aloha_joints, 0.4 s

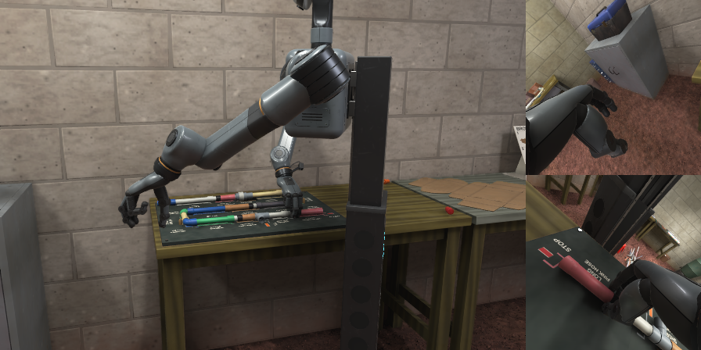R joints 45 77 -113 116 -71 27 68, 160 -186 29, 0 1 -100, -59 81 0, 17, tips 20 29 123, 25 63 125, 6 63 124, -14 43 56. L joints -60 82 18 128 30 -31 57, 382 455 186, 0 1 -100, -99 -14 0, 56, tips 16 -11 123, 27 -83 124, 6 -83 124, -13 -40 67. Torso joints 781. Base. Camera -178 1362 543, 28 -93 -23, -96 -28 0
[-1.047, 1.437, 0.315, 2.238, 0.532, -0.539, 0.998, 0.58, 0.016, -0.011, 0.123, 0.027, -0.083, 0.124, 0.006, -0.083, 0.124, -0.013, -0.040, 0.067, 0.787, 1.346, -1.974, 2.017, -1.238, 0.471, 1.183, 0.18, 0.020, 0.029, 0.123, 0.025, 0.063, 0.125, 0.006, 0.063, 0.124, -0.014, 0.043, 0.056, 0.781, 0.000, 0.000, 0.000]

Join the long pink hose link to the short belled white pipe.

[-1.045, 1.436, 0.315, 2.242, 0.528, -0.543, 1.001, 0.59, 0.016, -0.011, 0.123, 0.027, -0.083, 0.124, 0.006, -0.084, 0.124, -0.013, -0.040, 0.067, 0.726, 1.406, -1.969, 2.046, -1.213, 0.403, 1.138, 0.02, 0.022, 0.059, 0.111, 0.024, 0.045, 0.118, 0.006, 0.048, 0.117, -0.013, 0.043, 0.056, 0.781, 0.001, 0.000, 0.003]
